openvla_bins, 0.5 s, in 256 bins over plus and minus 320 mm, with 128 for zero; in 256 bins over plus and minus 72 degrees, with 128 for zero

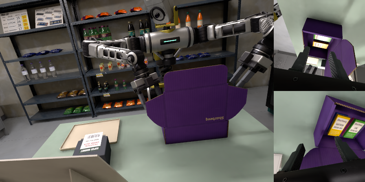R 72 53 696, 38 92 5, 85 -37 39, 69. L 402 -34 659, -46 81 36, -5 38 -92, 44. Base. Camera 457, -15 -92 -35

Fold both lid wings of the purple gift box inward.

109 123 113 112 86 100 161 132 130 105 129 126 127 103 128 128 128
